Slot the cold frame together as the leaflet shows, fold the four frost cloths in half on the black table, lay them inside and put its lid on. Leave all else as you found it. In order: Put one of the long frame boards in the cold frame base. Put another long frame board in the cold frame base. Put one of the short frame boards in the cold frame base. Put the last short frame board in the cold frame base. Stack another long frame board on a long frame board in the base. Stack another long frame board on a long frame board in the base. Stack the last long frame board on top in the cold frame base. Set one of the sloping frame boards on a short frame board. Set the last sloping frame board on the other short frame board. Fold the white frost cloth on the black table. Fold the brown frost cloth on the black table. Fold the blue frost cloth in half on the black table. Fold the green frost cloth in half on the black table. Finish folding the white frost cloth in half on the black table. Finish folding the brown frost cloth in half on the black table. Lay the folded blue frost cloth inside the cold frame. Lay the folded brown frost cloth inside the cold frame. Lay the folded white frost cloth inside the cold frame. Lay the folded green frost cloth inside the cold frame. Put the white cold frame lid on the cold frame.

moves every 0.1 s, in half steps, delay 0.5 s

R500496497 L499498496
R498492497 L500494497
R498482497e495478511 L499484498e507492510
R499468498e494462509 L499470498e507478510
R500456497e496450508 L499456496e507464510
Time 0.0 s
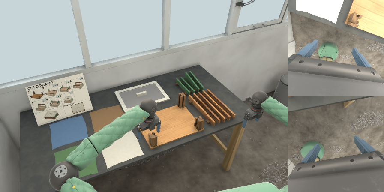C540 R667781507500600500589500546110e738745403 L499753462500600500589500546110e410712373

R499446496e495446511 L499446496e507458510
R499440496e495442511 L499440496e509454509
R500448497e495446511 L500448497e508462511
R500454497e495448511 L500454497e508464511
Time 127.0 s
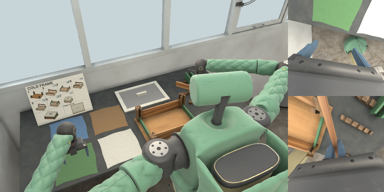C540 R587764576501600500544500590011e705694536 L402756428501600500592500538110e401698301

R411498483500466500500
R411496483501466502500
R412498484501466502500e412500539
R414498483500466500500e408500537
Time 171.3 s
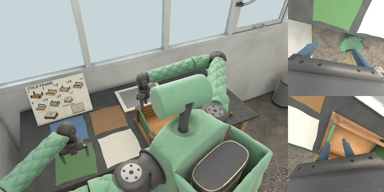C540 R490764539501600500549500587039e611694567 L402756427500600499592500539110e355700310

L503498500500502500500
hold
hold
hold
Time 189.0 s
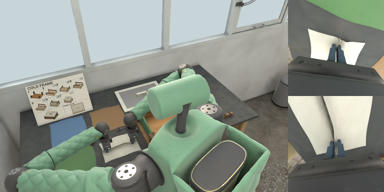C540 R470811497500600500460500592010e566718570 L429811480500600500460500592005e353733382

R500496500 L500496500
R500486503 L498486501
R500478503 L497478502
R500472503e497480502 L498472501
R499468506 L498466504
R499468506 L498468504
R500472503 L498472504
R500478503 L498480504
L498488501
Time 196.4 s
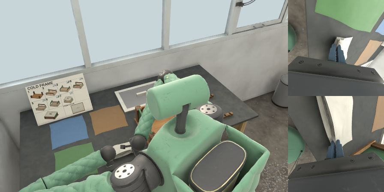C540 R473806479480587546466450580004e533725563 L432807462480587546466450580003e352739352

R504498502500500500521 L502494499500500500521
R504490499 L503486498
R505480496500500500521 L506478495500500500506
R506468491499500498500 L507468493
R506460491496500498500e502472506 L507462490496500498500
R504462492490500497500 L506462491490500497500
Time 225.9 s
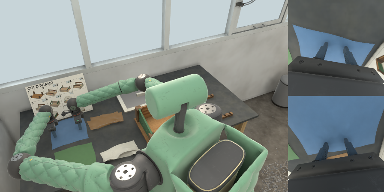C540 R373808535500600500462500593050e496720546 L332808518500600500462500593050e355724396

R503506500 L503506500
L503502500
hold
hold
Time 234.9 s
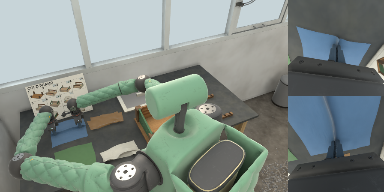C540 R373809536501600500462500593004e497721547 L331809519500600500462500593002e355724396

R498444514e483486490 L496444515
R497442517e483484490 L496442515
R494446522e478488486 L494446522
R493454527e477494485 L490452527
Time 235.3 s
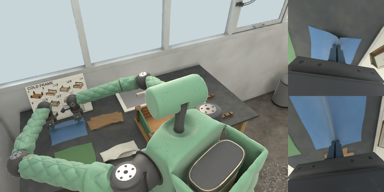C540 R373799537500600501462499593002e498715548 L331799521500600500462500593002e354719397

R487460537e470496479 L487460537
R484468543e468500476 L486468542
R486474545e464502474 L483472545
R487476544500500500500 L484476543
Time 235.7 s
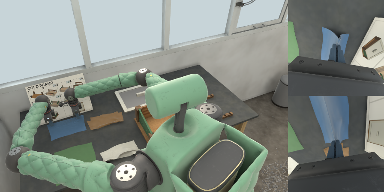C540 R372789540500600500462500593002e498711549 L330789524500600500462500593002e354715399

R487478537 L487478537500500503500
R492484526 L492484526
R499490513 L497490512
hold
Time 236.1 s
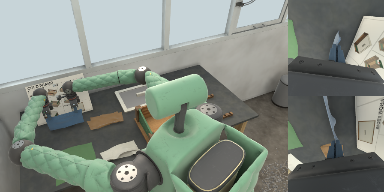C540 R368781549500600500462500593002e495707547 L326781532501600500462500593002e358712410

hold
hold
R503498500
hold
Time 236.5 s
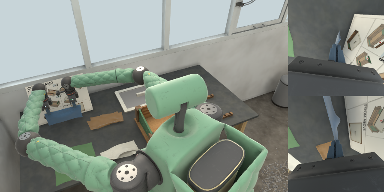C540 R365778556500600500462500593002e492706546 L323778539500600500462500593002e361710417

hold
hold
hold
hold
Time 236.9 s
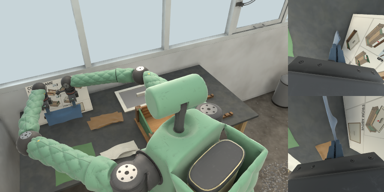C540 R366778556500600500462500593002e492706546 L323778539500600500462500593002e361710417

hold
hold
hold
hold
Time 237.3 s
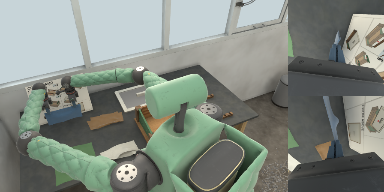C540 R365778556500600500462500593002e492706546 L323778539500600500462500593002e361710417

hold
hold
hold
hold
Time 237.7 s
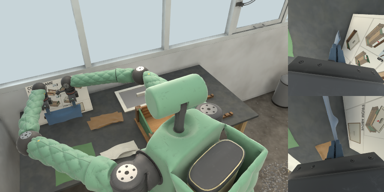C540 R365778556500600500462500593002e492706546 L323778539500600500462500593002e361710417

hold
hold
R504508499 L503506498
R505520496 L504520495
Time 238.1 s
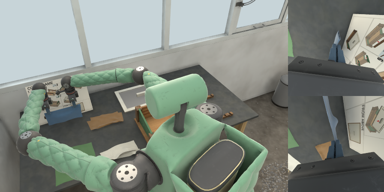C540 R365778556500600500462500593002e492706546 L323778539500600500462500593002e361710417

R507532493 L506532491501500502500
R508534487503500500500 L506534488503500500500
R514530478507500503500 L511526477507500503500
R518520470508500504500e498514497 L515520469508500504500
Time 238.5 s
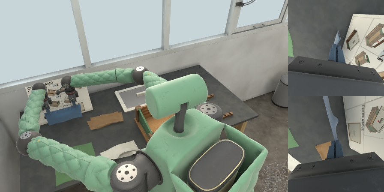C540 R365778556500600500462500593002e492706546 L324778539500600500462500593002e361710417

R519512464509500506500e500508500 L517512463509500506500
R519510464511500505500e498508497 L517512463511500505500
R519514464511500505500e495512496 L516512464511500505500
R517512465511500505500 L517512465511500505500
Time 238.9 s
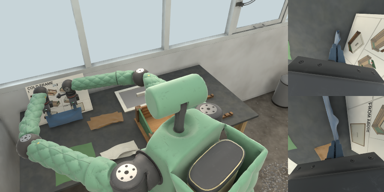C540 R366786553500600502462498593002e493710546 L325786537499600502462498593002e360714412

R518518467511500505500 L517518465512500503500
R517516468512500503500 L515516467514500505500
R517518468514500505500 L515518467514500505500
R517520468515500507500 L517518468515500507500
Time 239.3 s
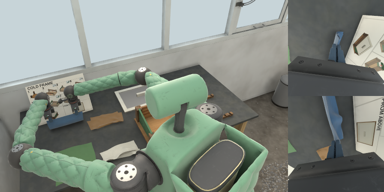C540 R369789546496599509463490592002e497708549 L327789529496599510463490592002e355716400

R517520468515500507500 L515520469515500507500
R515520469514500505500 L515520469515500507500
R516522471514500505500 L513520471514500505500
R516522471515500507500e485510489 L515522469514500505500
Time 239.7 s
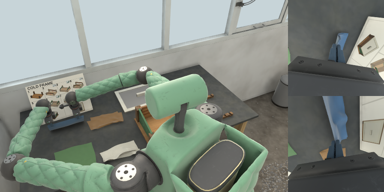C540 R372793539493598518463480591002e499708550 L330793522492598518463480591002e351719387

R516520471515500507500 L513520471514500505500
R514516472514500505500 L513518473513500508500
R514518472512500503500 L513518473512500506500
R514516475511500505500 L513516473512500506500
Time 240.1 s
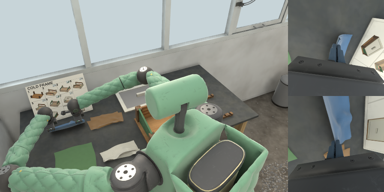C540 R375798533489595528464470588002e499709550 L333798516488595528464469588002e350722375

R514516475511500505500 L514514475514500505500
R514514478511500505500 L514514475511500505500
R512512479511500505500 L512512479510500503500
R510510483508500504500 L510508483508500504500
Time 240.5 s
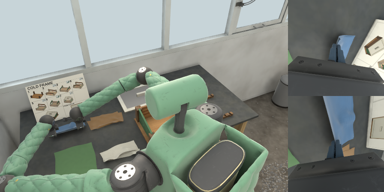C540 R377803527485591538465460585002e498709549 L335803510484592537466460585002e349725366

R507504490 L507504490
R505500496503500500500
R503496500
hold
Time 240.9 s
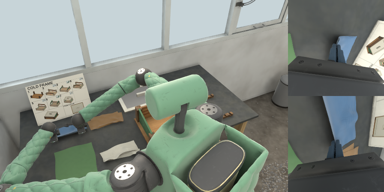C540 R379806522482588544467452581002e496710548 L337806505482588544467452581002e349727358

L502496499
hold
R504496499 L502496499
R507496503 L499496498
